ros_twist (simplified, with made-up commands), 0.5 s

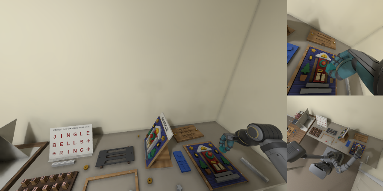R 311 -336 190, -3 13 -99, 88 -46 -9, 17, tips 12 25 104, 20 54 105, 6 55 105. Base. Camera 30 142 642, 91 -15 -39, -17 -99 0

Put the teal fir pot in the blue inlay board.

twist: {linear: {x: -0.018, y: -0.148, z: -0.164}, angular: {x: 0.03, y: 0.01, z: 0.71}}
gripper: {position: 0.002}
thumb: {thumb_x: 0.001, thumb_y: -0.003, thumb_z: 0.002}
index: {index_x: -0.001, index_y: 0.002, index_z: 0.001}
middle: {middle_x: 0.000, middle_y: 0.000, middle_z: 0.000}
cmd_vel: {linear: {x: 0.000, y: 0.000}, angular: {z: 0.000}}
